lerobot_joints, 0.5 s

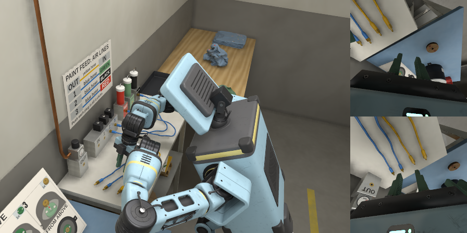R joints 123 -2 -80 85 86 -84 21, 471 147 115, 13 28 -95, -91 41 -1, 34. L joints 144 56 -98 139 94 -100 127, 380 263 116, 22 24 -95, -73 69 1, 34. Torso joints 379. Base. Camera 58 1021 1059, 19 -80 -57, -95 -29 8
{"right_j1.pos": 122.5, "right_j2.pos": -1.9, "right_j3.pos": -79.5, "right_j4.pos": 84.8, "right_j5.pos": 85.7, "right_j6.pos": -83.9, "right_j7.pos": 21.1, "right_grip.pos": 31, "left_j1.pos": 143.7, "left_j2.pos": 56.3, "left_j3.pos": -97.8, "left_j4.pos": 138.9, "left_j5.pos": 93.9, "left_j6.pos": -100.3, "left_j7.pos": 126.9, "left_grip.pos": 31, "t1.pos": 378.6, "forward.pos": 0.0, "left.pos": 0.0, "turn_left.pos": 0.0}

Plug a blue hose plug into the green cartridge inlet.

{"right_j1.pos": 120.5, "right_j2.pos": -6.0, "right_j3.pos": -79.3, "right_j4.pos": 65.4, "right_j5.pos": 85.2, "right_j6.pos": -82.4, "right_j7.pos": 4.9, "right_grip.pos": 31, "left_j1.pos": 138.9, "left_j2.pos": 51.8, "left_j3.pos": -99.6, "left_j4.pos": 124.5, "left_j5.pos": 87.2, "left_j6.pos": -97.7, "left_j7.pos": 117.8, "left_grip.pos": 31, "t1.pos": 378.7, "forward.pos": 0.0, "left.pos": -0.1, "turn_left.pos": 0.0}
